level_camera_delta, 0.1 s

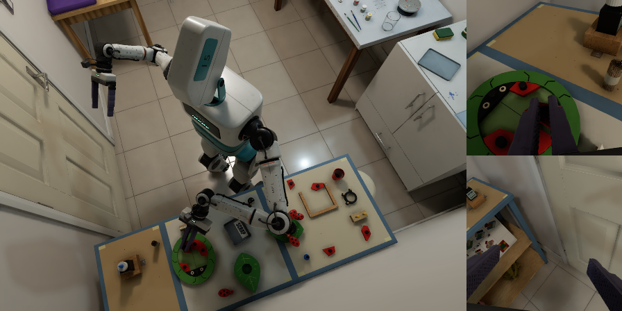R -623 1105 688, -20 65 -73, -76 36 54, 128. L -245 1280 109, -39 63 -67, -86 -1 50, 13. Base. Camera 1339, -3 92 38, 100 3 0

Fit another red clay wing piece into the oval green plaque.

R500500500 L500501500500500500487 B500500500
